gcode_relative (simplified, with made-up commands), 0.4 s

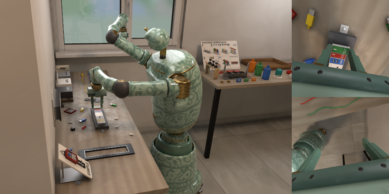R 254 -570 295, 0 0 -100, 0 -100 0, 110. L 521 -66 51, 1 0 -100, -100 1 -1, 44. Base. Camera 714 1463 789, -29 -87 -40, -95 29 5

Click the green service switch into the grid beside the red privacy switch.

T2 G91 G1 X0.5 Y0.0 Z-4.1 A0.0 B0.0 C0.0 S35.9
